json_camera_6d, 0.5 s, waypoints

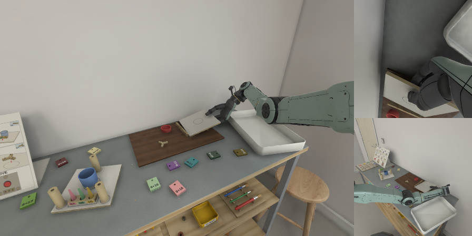R 187 -24 961, -99 17 -1, 14 87 46, 6, tips 20 58 145, 27 81 150, 5 83 150, -16 84 145. Base. Camera 500, -5 -89 -46
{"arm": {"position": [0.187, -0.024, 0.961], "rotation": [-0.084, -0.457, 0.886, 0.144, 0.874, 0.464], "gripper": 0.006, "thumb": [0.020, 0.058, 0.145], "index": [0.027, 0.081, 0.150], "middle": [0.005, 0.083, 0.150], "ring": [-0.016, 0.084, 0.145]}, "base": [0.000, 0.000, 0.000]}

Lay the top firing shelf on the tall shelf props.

{"arm": {"position": [0.188, -0.026, 0.960], "rotation": [-0.085, -0.457, 0.885, 0.087, 0.882, 0.464], "gripper": 0.000, "thumb": [0.025, 0.084, 0.130], "index": [0.026, 0.061, 0.143], "middle": [0.006, 0.072, 0.146], "ring": [-0.016, 0.079, 0.144]}, "base": [0.000, 0.000, 0.000]}
